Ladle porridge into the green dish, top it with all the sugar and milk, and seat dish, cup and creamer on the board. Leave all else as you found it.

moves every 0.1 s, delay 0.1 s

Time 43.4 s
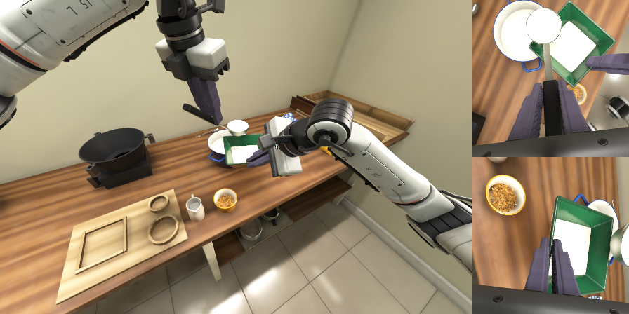C543 R512588338459579546488446583005e599574284 L488553341514596524585501447023e417519295 E500542

L518501467498500497500
L513501476497500494500
L505502486495500491500
L497503496493500488500
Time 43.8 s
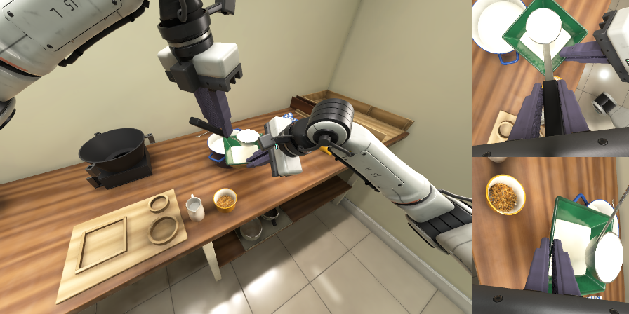C543 R512588338459579546489446583005e599574284 L494553329520596520584494447023e416520295 E500542

L492504503491500486500
L490505506491500485500
L490505507491500485500
L490506506491499485500
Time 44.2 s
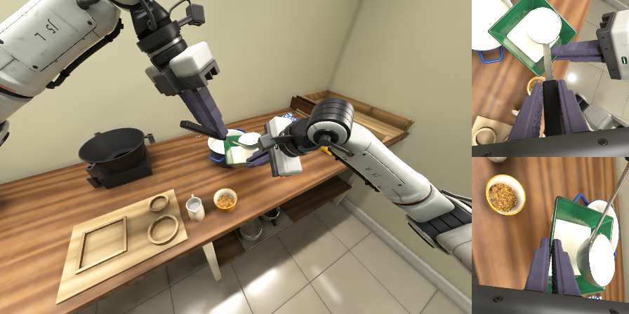C543 R512588338459579546489446583005e599574284 L491556330540591507580469449023e407528293 E500542

L490506506491499485500
L490507506491500485500
L491507506490500484500
L491508505490500484500
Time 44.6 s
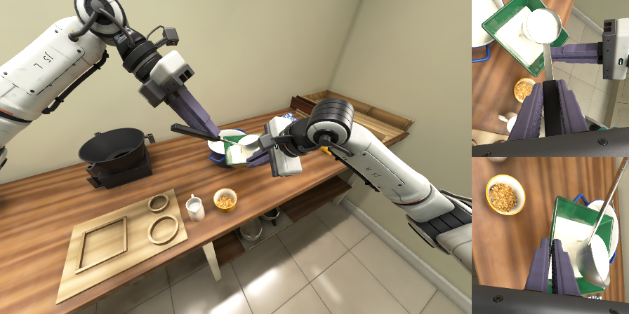C543 R512588338459579546489446583005e599574284 L486559333560580494570444456023e400539290 E500542

L491508505491500485500
L492508504491499485500
L493509504490499484500
L494509504490500484500
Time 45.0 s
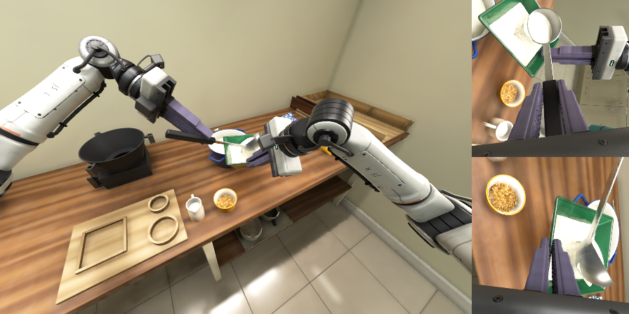C543 R512588338459579546488446583005e599574284 L483562335577562484554423466023e396549287 E500542

L494510504490500485500
L495511503490500485500
L495511502490500485500
L496511502491500484500
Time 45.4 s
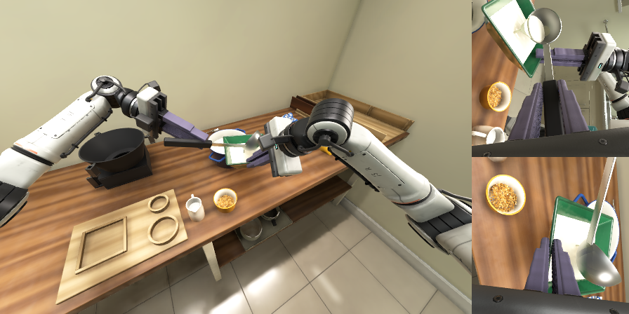C543 R512588338459579546488446583005e599574284 L480567337589539476534408479023e396559284 E500542

L497511502491500484500
L497511501491500486500
L498509501492500489500
L499506500495500492500
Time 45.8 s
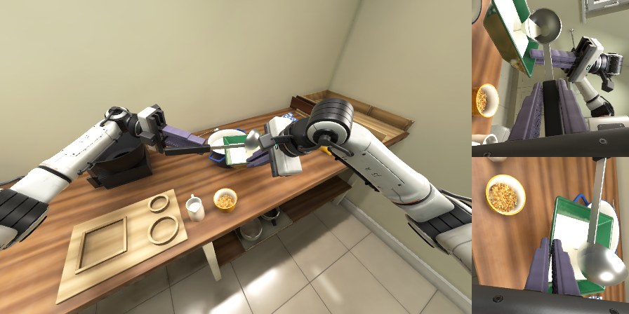C543 R512588338459579546488446583005e599574284 L479572338595514472513401492023e399568283 E500542

L500504500497500495500
L500502499498500497500
hold
hold
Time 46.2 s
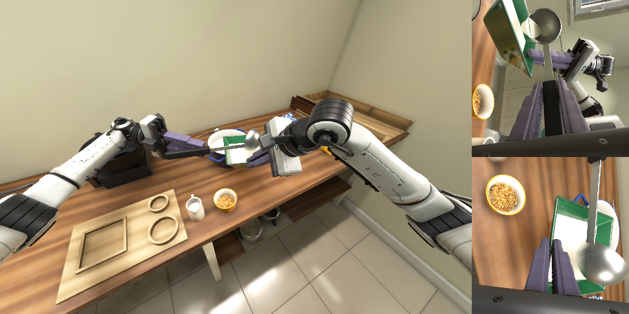C543 R512588338459579546488446583005e599574284 L478574338596506472506400497023e401571283 E500542

hold
hold
hold
hold
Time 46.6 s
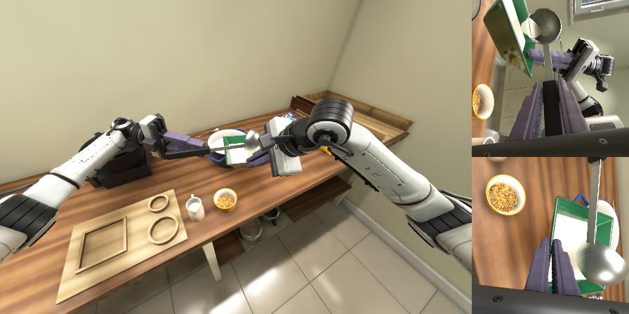C543 R512588338459579546488446583005e599574284 L478574338596507472506400497023e401572283 E500542

hold
hold
hold
hold
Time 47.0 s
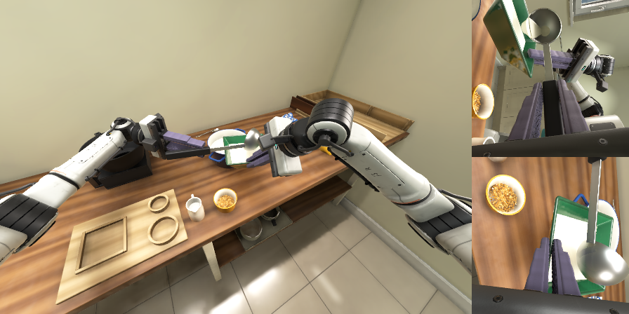C543 R512588338459579546488446583005e599574284 L478574338596507472506400497023e401571283 E500542

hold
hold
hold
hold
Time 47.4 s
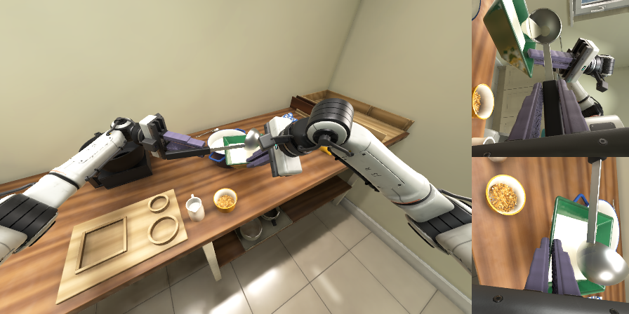C543 R512588338459579546488446583005e599574284 L478574338596507472506400497023e401571283 E500542

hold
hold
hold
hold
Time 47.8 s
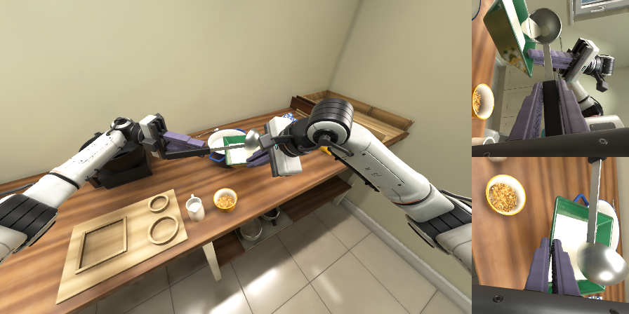C543 R512588338459579546488446583005e599574284 L478574338596507472506400497023e401571283 E500542

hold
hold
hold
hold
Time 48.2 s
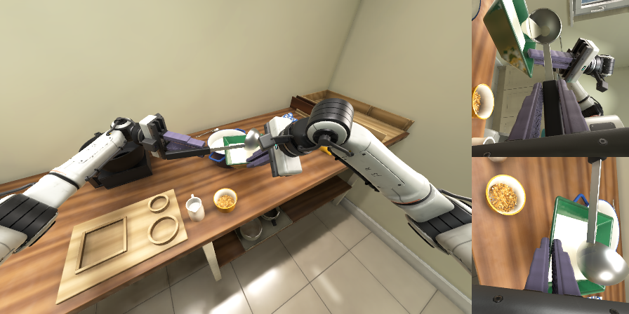C543 R512588338459579546488446583005e599574284 L478574338596507472506400497023e401571283 E500542

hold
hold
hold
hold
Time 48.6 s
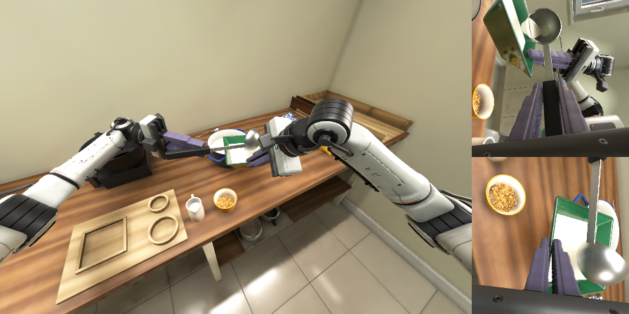C543 R512588338459579546488446583005e599574284 L478574338596507472506400497023e401571283 E500542

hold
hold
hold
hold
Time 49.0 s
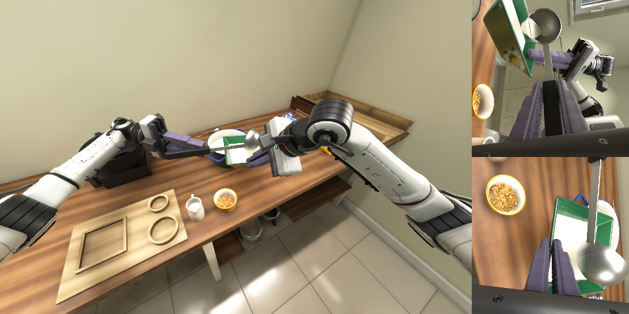C543 R512588338459579546488446583005e599574284 L478574338596507472506400497023e401571283 E500542

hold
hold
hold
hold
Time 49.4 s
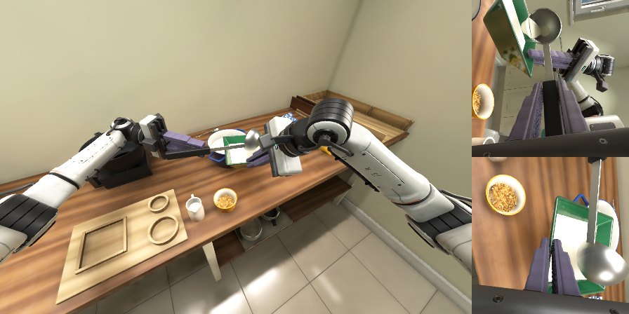C543 R512588338459579546488446583005e599574284 L478574338596507472506400497023e401571283 E500542

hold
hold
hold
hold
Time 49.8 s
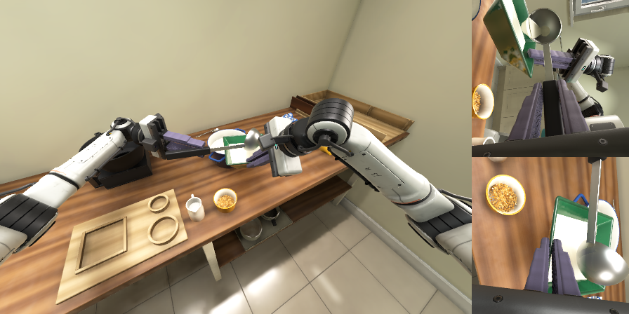C543 R512588338459579546488446583005e599574284 L478574338596507472506400497023e401571283 E500542

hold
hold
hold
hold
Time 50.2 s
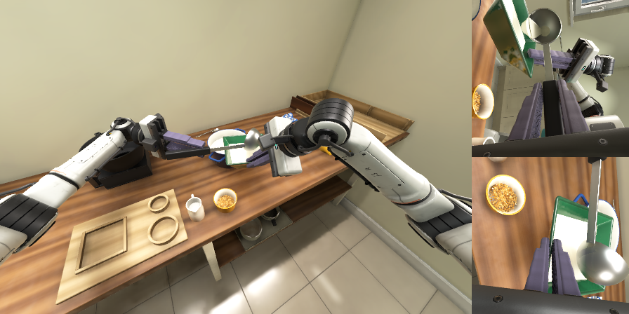C543 R512588338459579546488446583005e599574284 L478574338596507472506400497023e401571283 E500542

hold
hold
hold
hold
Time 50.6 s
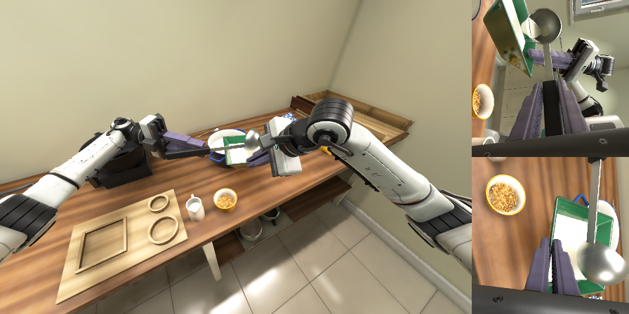C543 R512588338459579546488446583005e599574284 L478574338596507472506400497023e401571283 E500542

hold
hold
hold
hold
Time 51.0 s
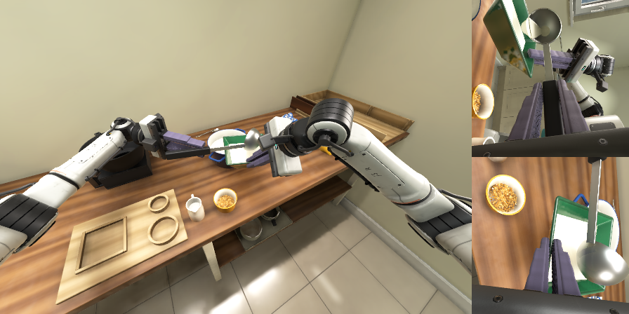C543 R512588338459579546488446583005e599574284 L478574338596507472506400497023e401571283 E500542

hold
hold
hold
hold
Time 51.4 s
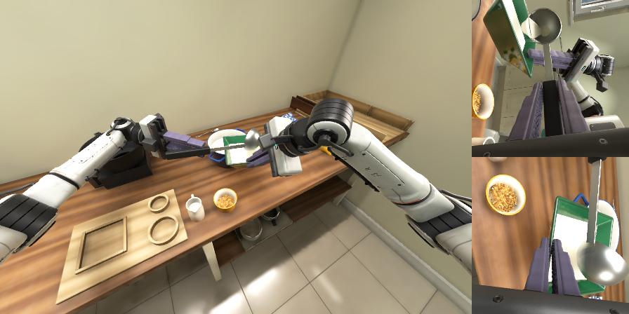C543 R512588338459579546488446583005e599574284 L478574338596507472506400497023e401571283 E500542

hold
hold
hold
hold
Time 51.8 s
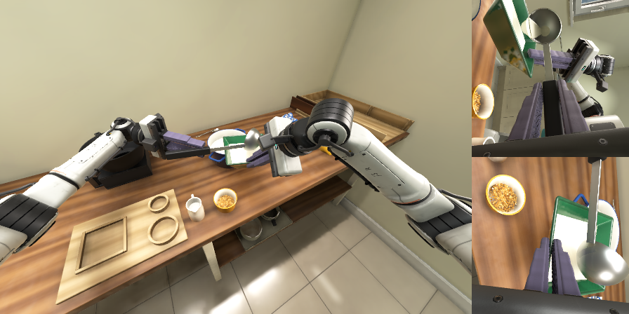C543 R512588338459579546488446583005e599574284 L478574338596507472506400497023e401571283 E500542

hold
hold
L500498499501500501500
L501495499502500503500
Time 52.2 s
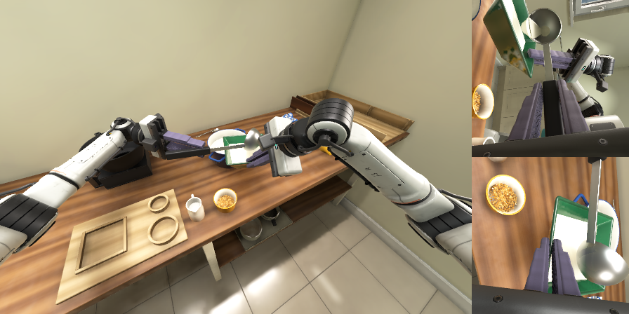C543 R512588338459579546488446583005e599574284 L478574338596507472506400497023e401571283 E500542

L501492499504500506500
L502490499506501509500
L503488498508500511500
L503486498509500513500
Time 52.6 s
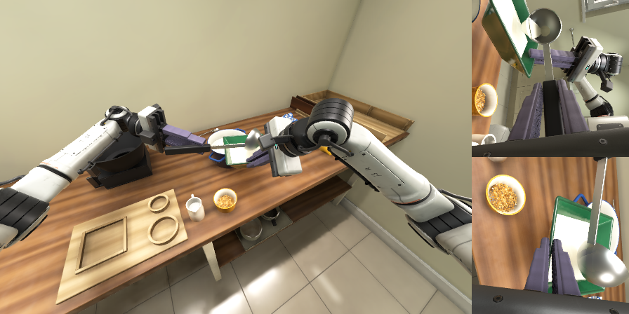C543 R512588338459579546488446583005e599574284 L479570338594519472517402490023e400568283 E500542

L503484497509500514500
L504484497509500514500
L505485496510500513500
L505486496510500513500
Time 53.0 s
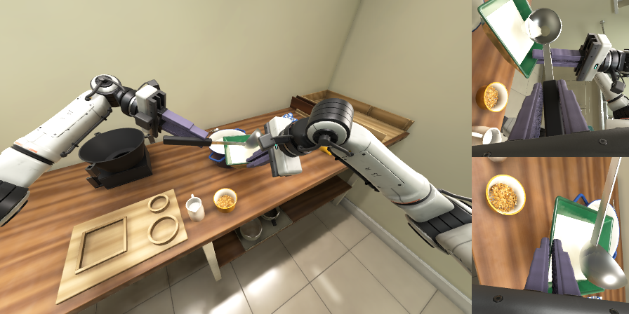C543 R512588338459579546488446583006e599574284 L481564337587543477538410477023e396558285 E500542

L506486496509500514500
L506486496509500514500
L507487495509500514500
L507487495509500513500
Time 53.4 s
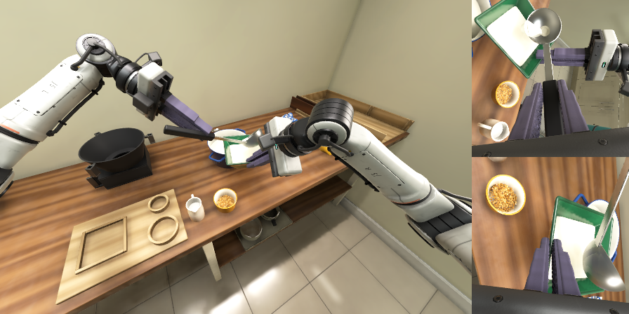C543 R512588338459579546488446583006e599574284 L483558335576564485556425465023e396549287 E500542

L507489495508501512500
L506491495507501510500
L504494497505500506500
R500497500 L502495498503500504500
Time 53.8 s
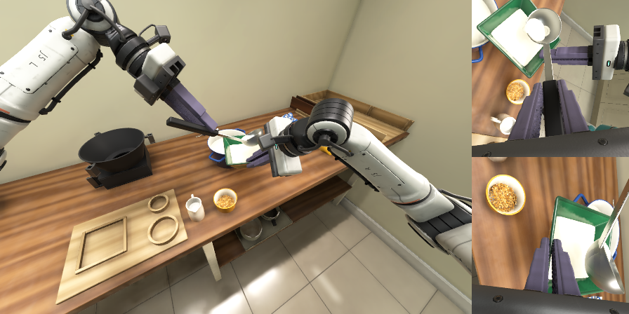C543 R512588338459579546488446583006e599574284 L486554333563577492568440457023e399540289 E500542

R500494500 L501494499
R500489500 L501491499
R500482499 L500484499
R500478499 L500479499
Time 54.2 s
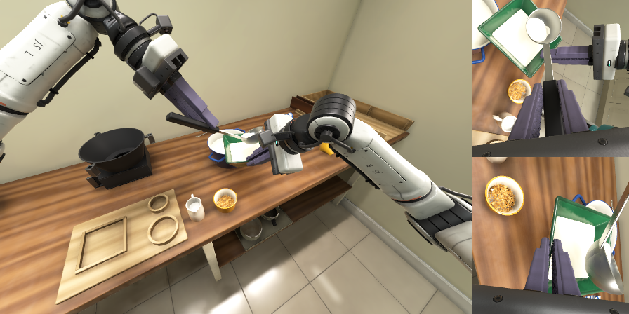C543 R512585338459579545488446584006e599573284 L487551333561579493569443456023e401537290 E500542

R500475500 L500477499
R500476500 L500477500
R500480500 L500482500
R500487500 L501489499
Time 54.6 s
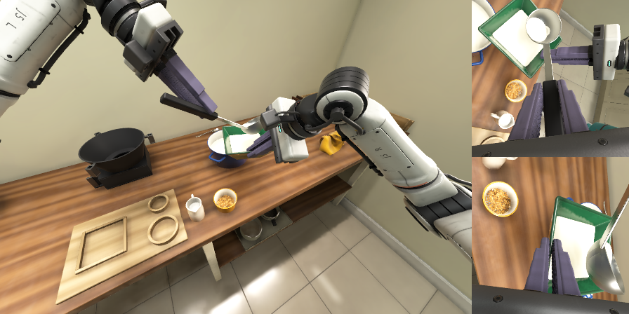C543 R512576338459579545488446583006e597568288 L486542333561579493569443456023e403532291 E500542

R500493500 L500494499
hold
hold
L500500500
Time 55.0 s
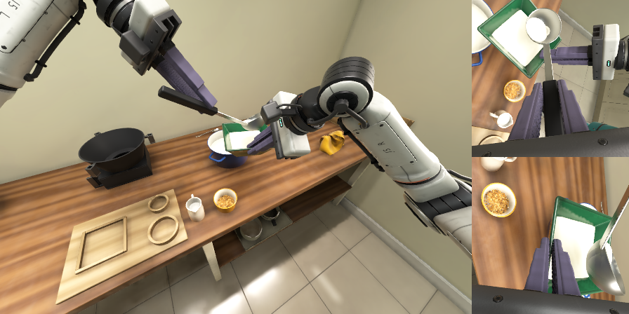C543 R512574338459579546488446583006e596566289 L487540333561579493569443456023e404530292 E500542

B500500501
B500500505
B500500514
B500500525
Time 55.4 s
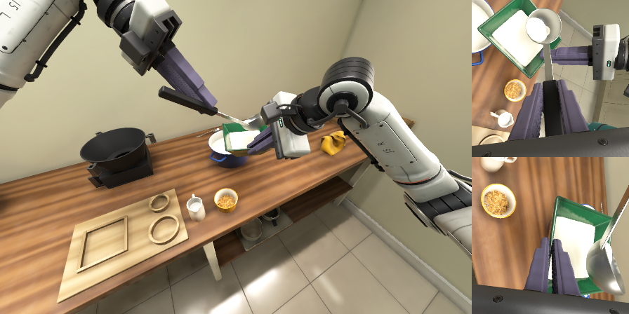C543 R512574338459579546489446583006e597566288 L487540333561579493569443456023e404530292 E500542

B500500536
L498499499 B500500545
R499497500 B500500554
B500500561
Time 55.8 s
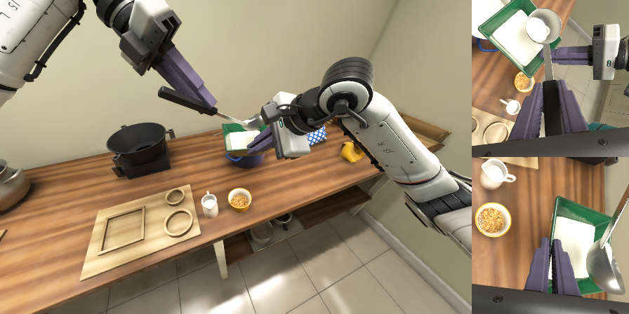C543 R512574338459579545488446583006e598566287 L486540333561579494569443456023e405530293 E500542

B500500567
B500500572
B500500576
R499497499 B500500579
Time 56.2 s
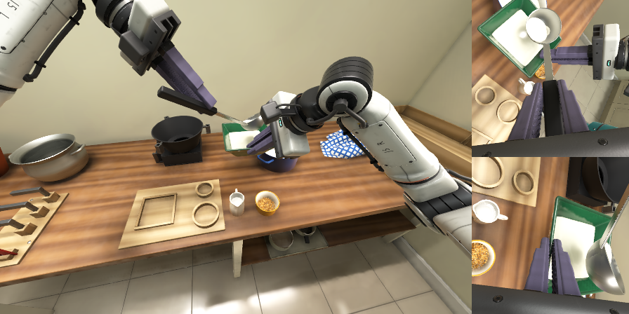C543 R512574338459579545488446583006e598566286 L486540333561579494569443456023e406530294 E500542

R499497499502499500500 B500500580
L499499499 B500500579
B500500577
R501498500 B500500574
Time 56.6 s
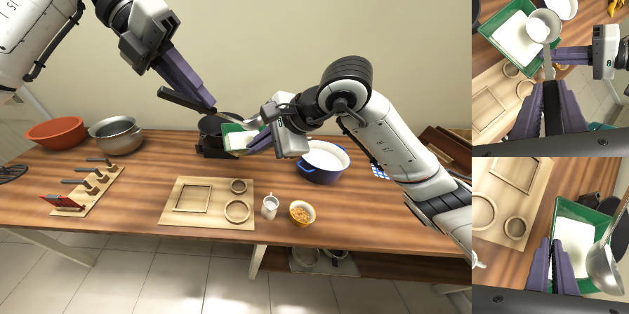C543 R511574338459579545487446583006e598566286 L486540333561579494569442456023e406530294 E500542

B500500570
B500500564
L501500500 B500500556
R501497499502501500500 B500500548
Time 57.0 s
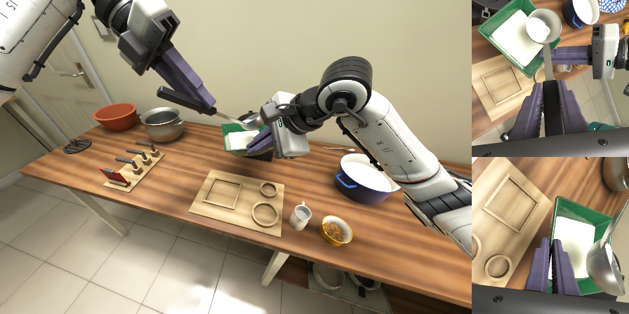C543 R511574338459579545487446583006e598566287 L486540333562579494569442456023e405530293 E500542

B500500539
L501499499 B500500529
R501498500 B500500519
B500500509
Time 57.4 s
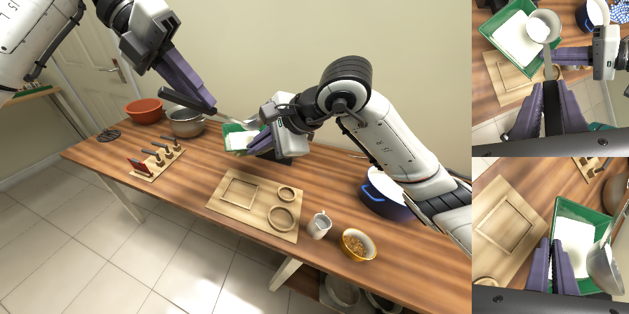C543 R512574338460580545488446583006e597565289 L486540333562579494569442456023e404530292 E500542

R502497500
hold
L501499500
hold
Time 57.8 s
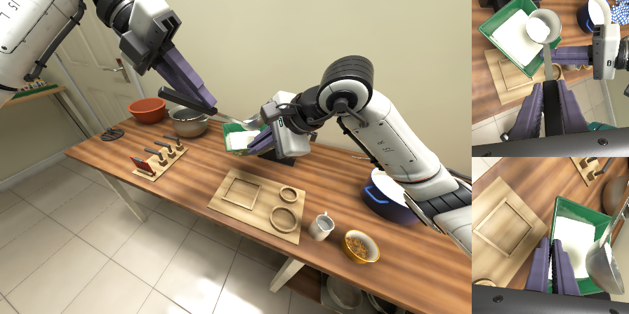C543 R512574338460580545488446584006e596565289 L486540333561579493569443456023e404530291 E500542

hold
R500499499501500499500 L494499497
L487499494501499500500
L476498490503499500500
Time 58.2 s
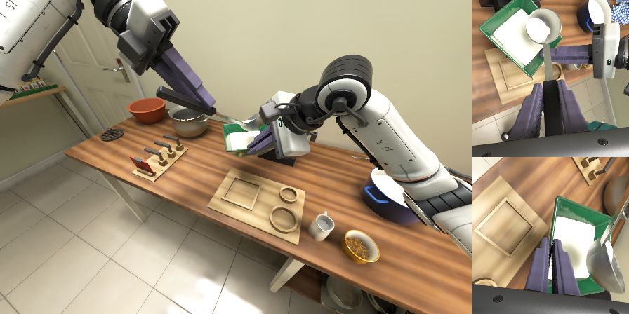C543 R512574338461581545487447584006e596565289 L485540332561579494569443456023e403530291 E500542

L467498486504499501500
R500497500 L458497483504499501500
L453498482505498501500
L453502483506497501500
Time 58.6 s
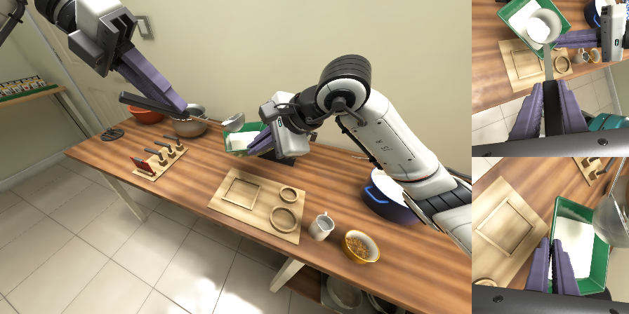C543 R512574338461580545487447584006e596565290 L470539326560580500571446454023e392532284 E500542

L456509486508497502500
L463517493510496502500
L471525500513495503500
L481534506514494503500
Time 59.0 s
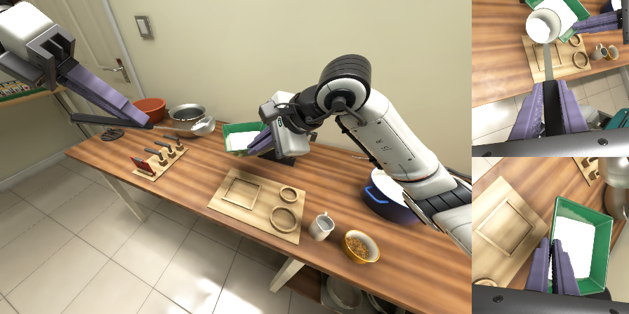C543 R512574338461580545487447584006e596565290 L452545322558580515575455452023e377537268 E500542

L489539512515494503500
L496543517516494503500
L501545521516494503500
L506545522515494503500
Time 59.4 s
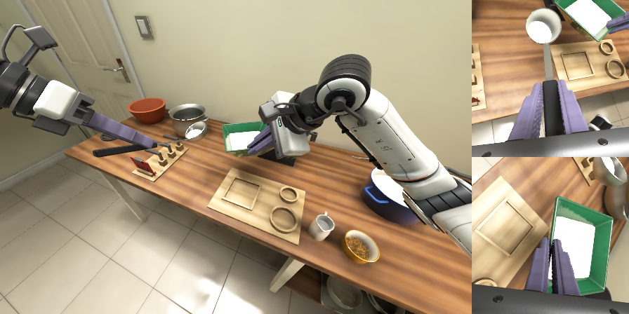C543 R512574338461581545487447584006e596565290 L448562328551576539582470450023e369543252 E500542

L509544523514494503500
L514543525513494503500
L517541526512495502500
L520540526512496502500e510520518
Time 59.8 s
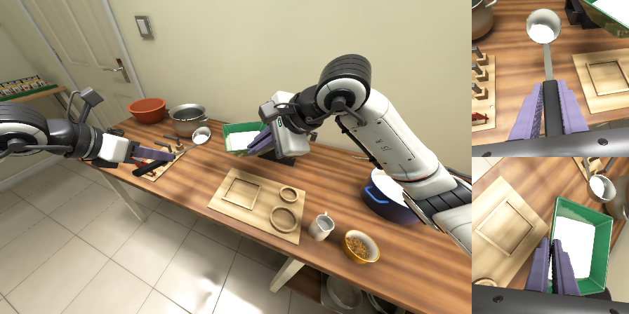C543 R512574338461580545487447584006e596565290 L453582338543569558587484453023e368548249 E500542

L521539527511495502500
L522538527511495502500
L521538527510496501500
L518538523508496501500
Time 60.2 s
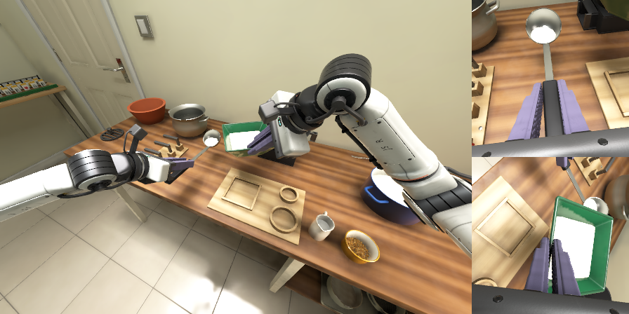C543 R512574338461580545487447584006e596565290 L461599350537559571590495457023e374559257 E500542

L514536519507497501500
L509533513505498501500
L505529507e514527496
L503522503501499500500e514531490
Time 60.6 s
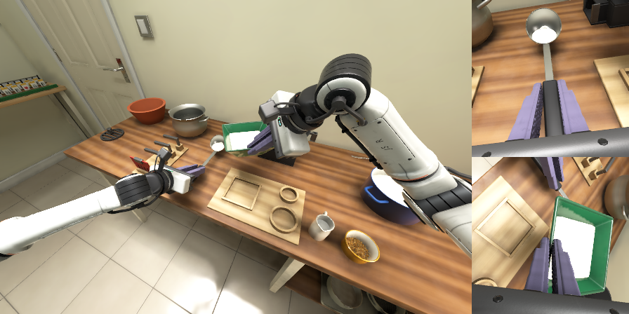C543 R512574338461580545487447584006e596565290 L467614357534554577591500460023e382573261 E500542

L500516501e512530486
L499510500e509521489
L499504500e505510493
hold
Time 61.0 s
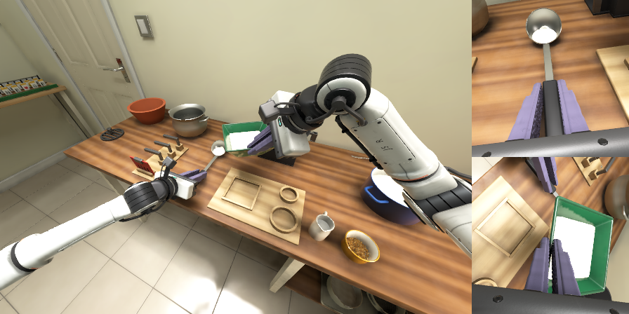C543 R512574338461581545487447584006e596565290 L467620357534553578592500460023e387584256 E500542

L500501500
hold
hold
L500500499499500500523
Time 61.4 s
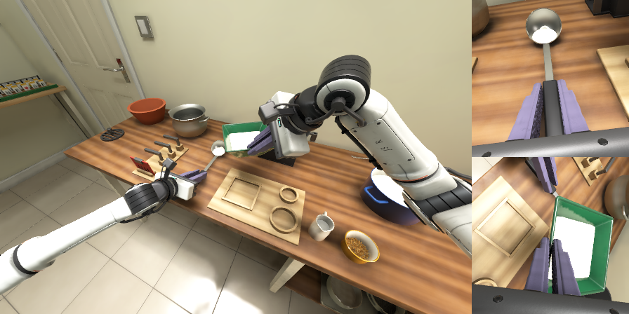C543 R512575338461580545487447584006e596565290 L467621357534553578592500460023e387585256 E500542

hold
hold
hold
hold
